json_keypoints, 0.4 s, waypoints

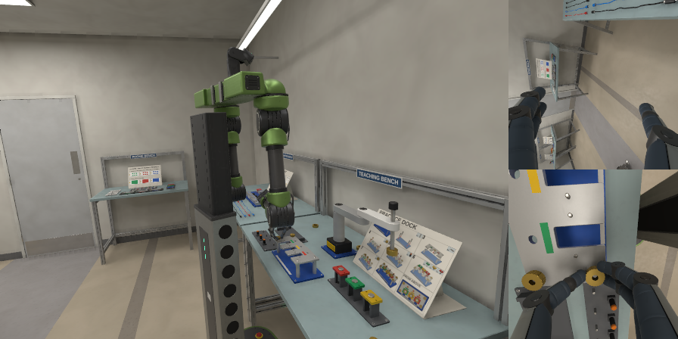R 242 5 924, -3 1 -100, -97 22 3, 17, tips 0 -17 144, 12 14 145, -12 19 147. L 93 630 1134, 3 82 -58, -2 -58 -82, 126, tips 0 75 145, 12 -74 147, -12 -74 147. Base. Camera -520 -1128 1522, 48 86 -16, 87 -49 -6
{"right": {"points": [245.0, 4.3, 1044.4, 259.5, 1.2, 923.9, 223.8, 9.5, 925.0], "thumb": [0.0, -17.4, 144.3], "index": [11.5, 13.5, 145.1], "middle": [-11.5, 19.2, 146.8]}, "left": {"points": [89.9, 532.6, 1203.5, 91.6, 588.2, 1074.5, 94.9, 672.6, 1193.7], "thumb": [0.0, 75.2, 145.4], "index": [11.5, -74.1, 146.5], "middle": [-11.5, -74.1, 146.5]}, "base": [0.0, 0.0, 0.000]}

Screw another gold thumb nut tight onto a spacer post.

{"right": {"points": [243.1, 3.8, 1045.0, 247.3, -0.9, 924.8, 234.0, 14.0, 925.4], "thumb": [0.0, 1.6, 136.3], "index": [11.5, 5.7, 141.6], "middle": [-11.5, -3.1, 137.8]}, "left": {"points": [89.9, 532.8, 1203.5, 91.5, 588.3, 1074.4, 94.9, 672.8, 1193.5]}, "base": [0.0, 0.1, 0.000]}
